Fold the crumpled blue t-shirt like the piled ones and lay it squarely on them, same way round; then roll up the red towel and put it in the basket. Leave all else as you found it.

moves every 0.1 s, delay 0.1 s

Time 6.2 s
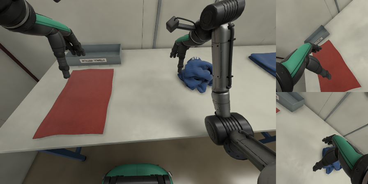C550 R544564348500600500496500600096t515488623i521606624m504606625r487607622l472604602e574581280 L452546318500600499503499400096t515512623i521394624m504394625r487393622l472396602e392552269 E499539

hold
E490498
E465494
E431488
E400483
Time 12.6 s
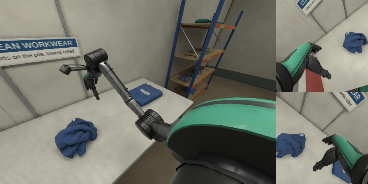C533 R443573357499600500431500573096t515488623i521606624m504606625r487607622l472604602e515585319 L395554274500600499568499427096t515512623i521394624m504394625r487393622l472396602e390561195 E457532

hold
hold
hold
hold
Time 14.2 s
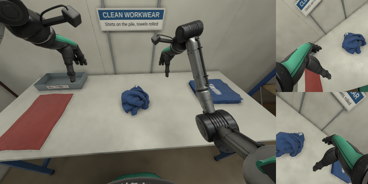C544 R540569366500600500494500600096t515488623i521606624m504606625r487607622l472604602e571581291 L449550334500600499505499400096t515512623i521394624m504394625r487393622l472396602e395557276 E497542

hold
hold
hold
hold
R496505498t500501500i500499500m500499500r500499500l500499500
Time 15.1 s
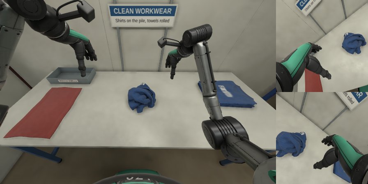C545 R542574363500600500500500600084t515497624i521596626m504597625r488597622l472598606e572583285 L454550336500600499500499400096t515512623i521394624m504394625r487393622l472396602e398557282 E500543

R475528491t500511500i500489500m500488500r500488500l501493503
R474529491500501500500t500511500i500495500m500496500r500493500l500492503e501511488
R475530490500502500500t500503500i500499500m500499500r500499500l500494501e505508489
R476529490t500502500i500499500m500499500r500499500l500495500
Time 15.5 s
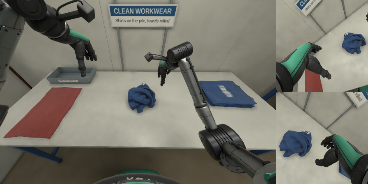C545 R531587359500600500502500600058t515512624i521584626m504586625r488585622l472589609e571589280 L454550336500600499500499400096t515512623i521394624m504394625r487393622l472396602e398557282 E500543

R475529490500501500500t501515498i500491499m500494499
R474529490500501500500t500499500i500498500m500498500r500498500e494510490
R474530491500502500500m500499500e500505494
R476530491e500505494
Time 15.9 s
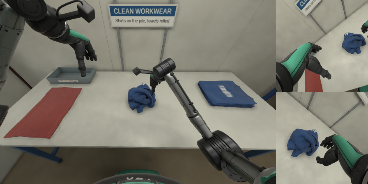C545 R520599354500600500504500600050t515517624i521580625m504583625r488584622l473585609e569593275 L454550336500600499500499400096t515512623i521394624m504394625r487393622l472396602e398557282 E500543

R477530492500501500500
R479532492500501500500e495507492
R481533494e501502496
R484535496e502502496
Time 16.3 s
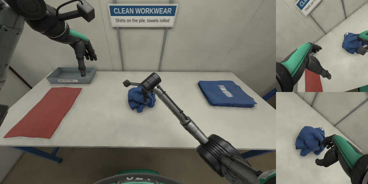C545 R511613351500600500506500600057t515511624i521582626m504583625r488584622l473585609e568596272 L454550336500600499500499400096t515512623i521394624m504394625r487393622l472396602e398557282 E500543

R487535497e497504493
R489534498e495506492
R491529499e495505494
R493522499e496504496
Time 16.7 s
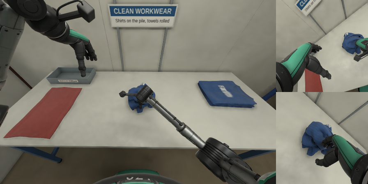C545 R505628350500600500506500600057t515511624i521583626m504583625r488584622l473585609e567597270 L454550336500600499500499400096t515512623i521394624m504394625r487393622l472396602e398557282 E500543

R496515499
R498508499
hold
hold
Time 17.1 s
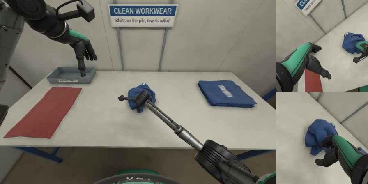C545 R503634350500600500506500600057t515511624i521583626m504583625r488584622l473585609e566598269 L454550336500600499500499400096t515512623i521394624m504394625r487393622l472396602e398557282 E500543

hold
R500500500500501500500
hold
R500502501
R500504501
R499505501
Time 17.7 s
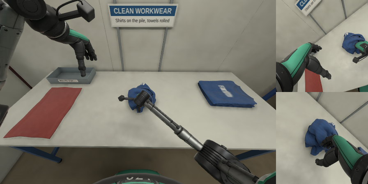C545 R503634350500600500507500600057t515511624i521583626m504583625r488584622l473585609e566598269 L454550336500600499500499400096t515512623i521394624m504394625r487393622l472396602e398557282 E500543

R499505500
R499505500
R500505500
R500505501
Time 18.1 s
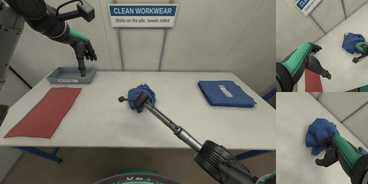C545 R503636350500600500507500600057t515511624i521583626m504583625r488584622l473585609e565599268 L454550336500600499500499400096t515512623i521394624m504394625r487393622l472396602e398557282 E500543

R499506501
R499506500
R499505500
R500505500
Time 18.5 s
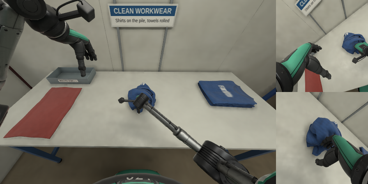C545 R503639350500600500507500600057t515511624i521583626m504583625r488584622l473585609e565599268 L454550336500600499500499400096t515512623i521394624m504394625r487393622l472396602e398557282 E500543

R499505500
R500506500
R500506500
R500506500
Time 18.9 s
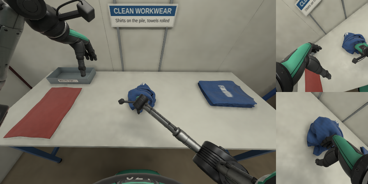C545 R502641350500600500507500600057t515511624i521583626m504583625r488584622l473585609e564599268 L454550336500600499500499400096t515512623i521394624m504394625r487393622l472396602e398557282 E500543

R500506500
R500506500
R500505500
R500505500
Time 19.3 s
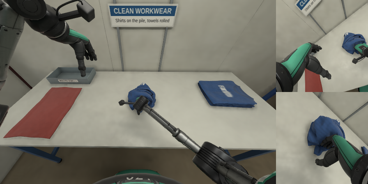C545 R502644350500600500507500600057t515511624i521583626m504583625r488584622l473585609e564599267 L454550336500600499500499400096t515512623i521394624m504394625r487393622l472396602e398557282 E500543

R500506500
R500506500
R500506500
R500506500i500501500
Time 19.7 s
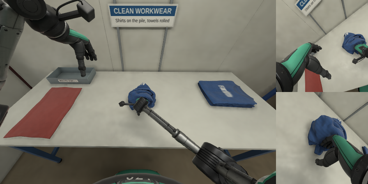C545 R502646351500600500507500600057t515511624i521583626m504583625r488584622l473585609e564600267 L454550336500600499500499400096t515512623i521394624m504394625r487393622l472396602e398557282 E500543

R500506500
R500507500
R500500500500500500500m500499501
hold
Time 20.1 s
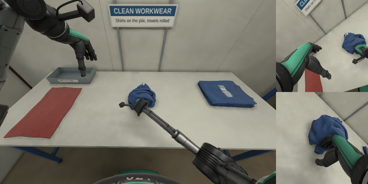C545 R502648351500600501507499600057t515511624i521583625m504583625r488584622l473585609e563600267 L454550336500600499500499400096t515512623i521394624m504394625r487393622l472396602e398557282 E500543

hold
hold
hold
Rm500501500
hold
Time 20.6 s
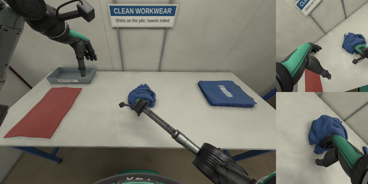C545 R502647351500600501507499600057t515511624i521583625m504582626r488583622l473585609e563600267 L454550336500600499500499400096t515512623i521394624m504394625r487393622l472396602e398557282 E500543

Rm500501499
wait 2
R500501500i501501499
R500502500
hold
R500502500m500500501
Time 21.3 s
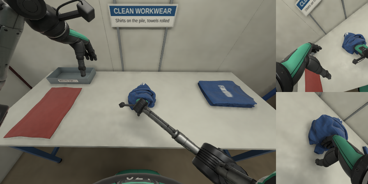C545 R502648351500600501507499600057t515511624i521583624m504583625r488583622l473585609e563600267 L454550336500600499500499400096t515512623i521394624m504394625r487393622l472396602e398557282 E500543

Ri500500501
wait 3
Rt500501500l500498500
Rt500505500i500495500m500495500r500495500l500494500
Rl500494500
Rt500505500i500495500m500495500r500495500l500494500
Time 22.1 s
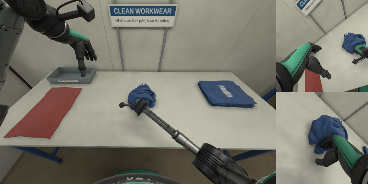C545 R502648351500600501507499600052t515513624i521580625m504580625r488581622l472581609e563600267 L454550336500600499500499400096t515512623i521394624m504394625r487393622l472396602e398557282 E500543

Rt500504500i500495500m500495500r500495500l500494500
Rt500504500i500495500m500495500r500495500l500494500
Rt500504500i500495500m500495500r500495500l500494500
Rt500504500i500495500m500495500r500495500l500494500
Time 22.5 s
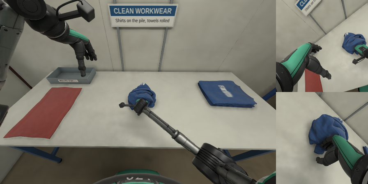C545 R502648351500600501507499600041t515518624i521574625m504574625r488575622l472573609e563600266 L454550336500600499500499400096t515512623i521394624m504394625r487393622l472396602e398557282 E500543

Rt500504500i500495500m500495500r500495500l500495500
Rt500504500i500495500m500495500r500495500l500495500
Rt500505500i500495500m500495500r500495500l500495500
Rt500505500i500495500m500494500r500495500l500495500
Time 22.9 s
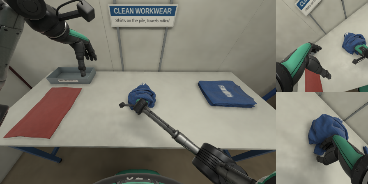C545 R502648351500600501507499600030t515523625i521568625m504569626r488568622l472567609e563600266 L454550336500600499500499400096t515512623i521394624m504394625r487393622l472396602e398557282 E500543

Rt500505500i500495500m500494500r500495500l500495500
Rt500505500i500495500m500494500r500495500l500495500
Rt500505500i500495500m500494500r500495500l500495500
Rt500505500i500495500m500494500r500495500l500495500
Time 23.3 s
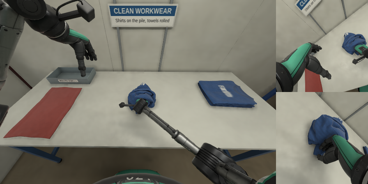C545 R502648351500600501507499600018t516529625i521561625m504562626r488562622l472560609e563600267 L454550336500600499500499400096t515512623i521394624m504394625r487393622l472396602e398557282 E500543

Rt499505500i500495500m500494499r500495500l501495500
R500501500t499505500i500495500m500494499r500495500l501495500
R501502500t500506500i500494500m500494500r500495500l500495500
R500502500t500506500i500494500m500495500r500494500l500495500
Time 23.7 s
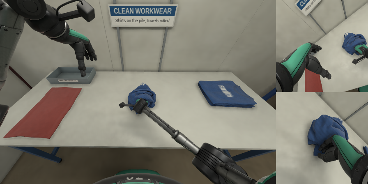C545 R502648351500600501507499600006t515535625i521555626m504555625r488556622l473554609e563600267 L454550336500600499500499400096t515512623i521394624m504394625r487393622l472396602e398557282 E500543

R500502499t500506500i500494499m500494500r500494500l500496500
Rt500507499i500494498m500494499r500494500
Rt500507499m500494499
R501503500t501507499
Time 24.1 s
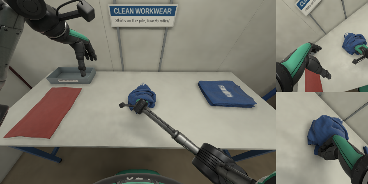C545 R502648351500600501507499600000t514540625i521550625m504550626r487549622l472549609e563600267 L454550336500600499500499400096t515512623i521394624m504394625r487393622l472396602e398557282 E500543

Rt501507499
Rt502512496i499495498m501496498
Rt504529487i498486494m501492496
Rt507541475i497478489m501487493
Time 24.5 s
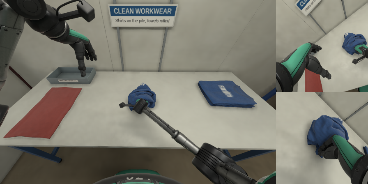C545 R502649351500600501507499600000t514543625i521551625m504548626r488547622l472549609e563600267 L454550336500600499500499400096t515512623i521394624m504394625r487393622l472396602e398557282 E500543

Rt508541473i498475487m501488492
R500502499t508538475m501488493
R500502499
R500503499t507536476
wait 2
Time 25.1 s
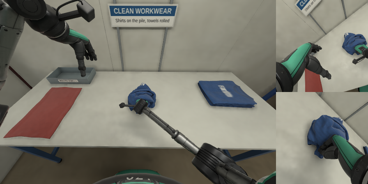C545 R502649351500600501507499600000t514549623i521551626m504547625r488547622l472549609e563600267 L454550336500600499500499400096t515512623i521394624m504394625r487393622l472396602e398557282 E500543

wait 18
R501499498499500500500
R501494497
R500490497499500501500i497475487
R500489497
R500489496
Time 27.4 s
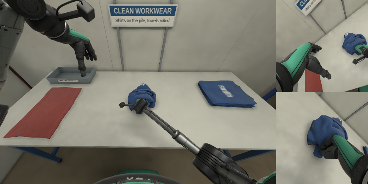C545 R502647350500600500507500600000t514549623i521551626m504547625r488547622l472549609e564600266 L454550336500600499500499400096t515512623i521394624m504394625r487393622l472396602e398557282 E500543

R500489495
R500489494
R500491494
R500495496t501495502i499499500m500503501r500504500l500503500
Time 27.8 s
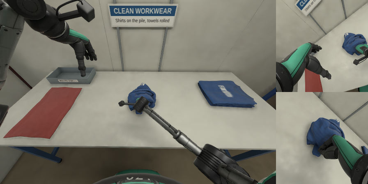C545 R502642348499600500507500600000t514549623i522551626m504547625r488547622l472549609e565600266 L454550336500600499500499400096t515512623i521394624m504394625r487393622l472396602e398557282 E500543

Rl500504500
Ri499498499m500503500
Rt500498500i500498499m500502500
Rt501501499i500497499
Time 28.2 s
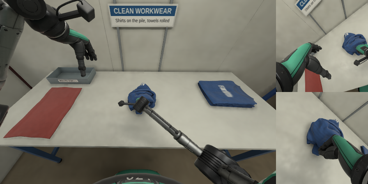C545 R502641347499600499507501600000t514544624i521552626m504549625r488551622l472552609e565600265 L454550336500600499500499400096t515512623i521394624m504394625r487393622l472396602e398557282 E500543

R500499500t502507497i500497499m500499499
Rt501506498i500499500
Rt501502499i500501500m500499500
hold
hold
